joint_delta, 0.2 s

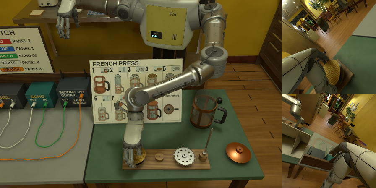R joints -9 89 51 123 -86 94 -149, 382 -412 325, 0 0 -100, 100 0 0, 104, tips 9 -10 133, 25 112 135, 7 113 135, -11 113 131. L joints 83 25 -76 59 -130 70 -120, 790 37 48, 3 17 -98, -100 -8 -4, 81, tips 11 -3 133, 26 -99 135, 7 -101 135, -11 -44 65. Torso joints 667. Base. Camera 1242 217 803, -71 -23 -67, -30 95 -2

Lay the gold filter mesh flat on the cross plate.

L498499499500498498502485t498495500i500503500m500501500r500500500 B500500500
